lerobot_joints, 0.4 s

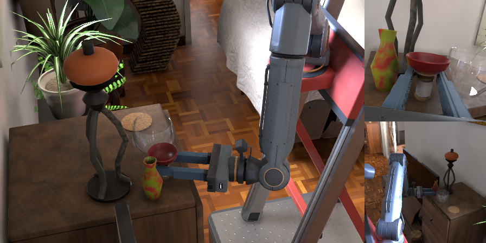R joints -61 43 114 84 -87 -23, 550 350 40, 92 -38 0, -38 -92 -1, 44. Torso joints 634. Camera 720 1493 1014, -15 -79 -59, -97 22 -4
{"j1.pos": -60.7, "j2.pos": 43.5, "j3.pos": 113.5, "j4.pos": 83.6, "j5.pos": -87.3, "j6.pos": -22.5, "grip.pos": 34, "t1.pos": 634.2}

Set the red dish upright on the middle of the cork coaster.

{"j1.pos": -60.7, "j2.pos": 37.3, "j3.pos": 114.7, "j4.pos": 83.9, "j5.pos": -86.7, "j6.pos": -27.6, "grip.pos": 34, "t1.pos": 634.2}
